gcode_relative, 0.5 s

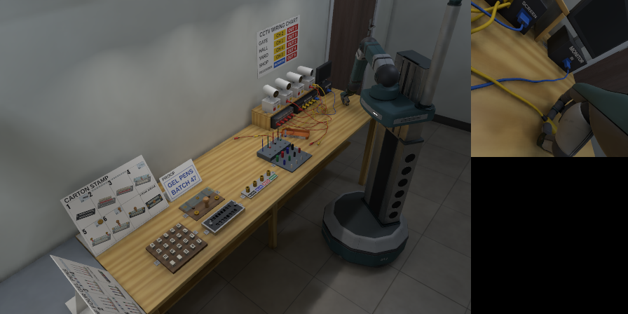R -66 -597 -2, -21 -2 -98, 5 -100 1, 1, tips 18 34 106, 19 55 108, 6 44 64. Base. Camera 1108 1487 1243, -13 -80 -59, -98 20 -6

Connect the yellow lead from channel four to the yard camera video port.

G91 G1 X0.8 Y1.8 Z15.4 A0.2 B0.4 C0.5 S0.0
M100 (thumb) 0.6 10.8 -5.3
M100 (index) 2.2 -9.2 -6.9
M100 (middle) 0.0 -0.1 1.3
